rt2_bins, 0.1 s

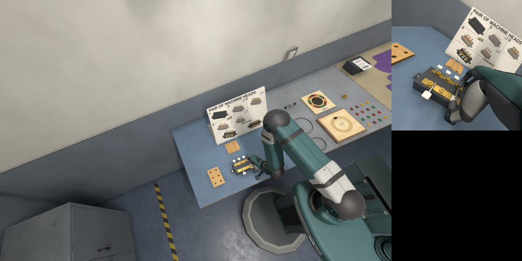R 210 -310 55, 20 0 -98, 13 -99 3, 25, tips 17 20 106, 16 74 108, 7 45 63. Base. Camera 475 7 1205, 3 -50 -87, -97 18 -13

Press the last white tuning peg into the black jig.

0 132 130 126 127 128 131 230 128 128 128 128 128 128 128 128 128 128 128 128
